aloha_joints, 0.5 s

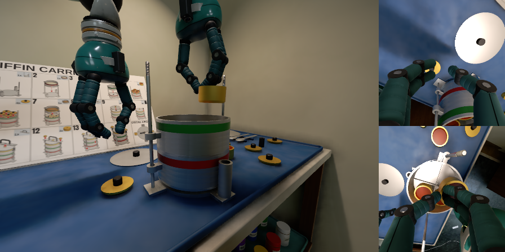R joints 131 68 -85 108 -63 95 31, 435 -158 191, -6 -6 -100, -80 -59 9, 2, tips 0 -9 145, 12 10 147, -12 10 146. L joints 129 43 -92 92 -70 80 28, 489 11 107, 1 0 -100, 70 -71 0, 20, tips 0 19 146, 12 -18 147, -12 -19 146. Torso joints 414. Base. Head -22 9. Camera 186 -34 153, 92 -36 -16, -37 -93 0
[2.246, 0.747, -1.600, 1.607, -1.223, 1.394, 0.488, 0.16, 0.000, 0.019, 0.146, 0.012, -0.018, 0.147, -0.012, -0.019, 0.146, 2.294, 1.183, -1.487, 1.884, -1.100, 1.657, 0.547, 0.02, 0.000, -0.009, 0.145, 0.012, 0.010, 0.147, -0.012, 0.010, 0.146, 0.414, 0.000, 0.000, 0.000, -0.376, 0.159]

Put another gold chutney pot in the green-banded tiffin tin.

[2.246, 0.747, -1.601, 1.607, -1.223, 1.394, 0.488, 0.16, 0.000, 0.020, 0.146, 0.012, -0.018, 0.147, -0.012, -0.019, 0.146, 2.253, 1.179, -1.479, 1.923, -1.124, 1.639, 0.449, 0.00, 0.000, 0.005, 0.139, 0.012, -0.002, 0.142, -0.012, 0.000, 0.141, 0.414, 0.000, 0.000, 0.000, -0.376, 0.159]
